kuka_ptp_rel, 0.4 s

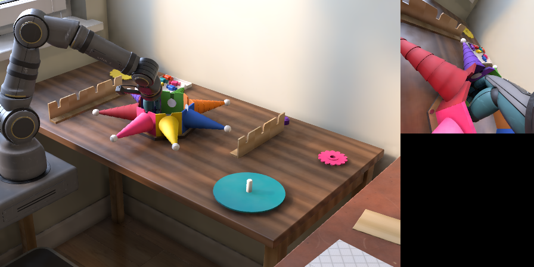R joints 16 9 -26 113 44 56 -94, 403 -177 18, -6 -3 -100, 88 47 -7, 17, tips 13 24 104, 18 54 105, 3 53 105. Torso joints 307. Base. Camera -764 -1356 844, 68 57 -46, 65 -76 1

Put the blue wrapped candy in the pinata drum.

GRIP(24.4)
SET_thumb({thumb_x 0.0, thumb_y -2.3, thumb_z 0.1})
SET_index({index_x 0.0, index_y 2.8, index_z -0.1})
SET_middle({middle_x 0.0, middle_y 3.8, middle_z -0.1})
